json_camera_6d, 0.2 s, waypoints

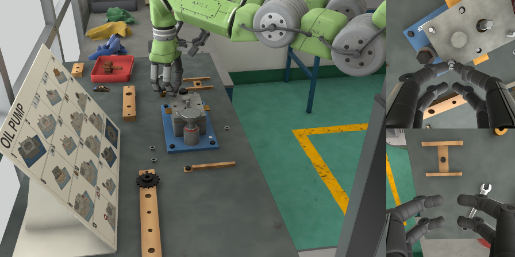R -11 -272 1340, 2 84 54, -99 9 -11, 18, tips 18 -17 131, 18 17 130, -18 17 130, -18 -17 130. L -70 -110 1123, 2 84 54, -38 51 -78, 6, tips 18 11 146, 18 -11 146, -18 -11 146, -18 11 146. Base. Camera 606, -2 -84 -54
{"right": {"position": [-0.011, -0.272, 1.340], "rotation": [0.135, 0.533, -0.835, -0.991, 0.086, -0.105], "gripper": 0.018, "thumb": [0.018, -0.017, 0.131], "index": [0.018, 0.017, 0.130], "middle": [-0.018, 0.017, 0.130], "ring": [-0.018, -0.017, 0.130]}, "left": {"position": [-0.070, -0.110, 1.123], "rotation": [0.926, 0.190, -0.328, -0.378, 0.506, -0.775], "gripper": 0.006, "thumb": [0.018, 0.011, 0.146], "index": [0.018, -0.011, 0.146], "middle": [-0.018, -0.011, 0.146], "ring": [-0.018, 0.011, 0.146]}, "base": [0.000, 0.000, 0.000]}

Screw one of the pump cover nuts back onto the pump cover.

{"right": {"position": [-0.011, -0.272, 1.340], "rotation": [0.135, 0.534, -0.835, -0.991, 0.085, -0.105], "gripper": 0.018, "thumb": [0.018, -0.017, 0.131], "index": [0.018, 0.016, 0.130], "middle": [-0.018, 0.017, 0.131], "ring": [-0.018, -0.016, 0.131]}, "left": {"position": [-0.071, -0.105, 1.115], "rotation": [0.992, -0.075, 0.102, 0.127, 0.535, -0.835], "gripper": 0.011, "thumb": [0.019, 0.014, 0.147], "index": [0.018, -0.013, 0.147], "middle": [-0.018, -0.012, 0.146], "ring": [-0.018, 0.012, 0.147]}, "base": [0.000, 0.000, 0.000]}
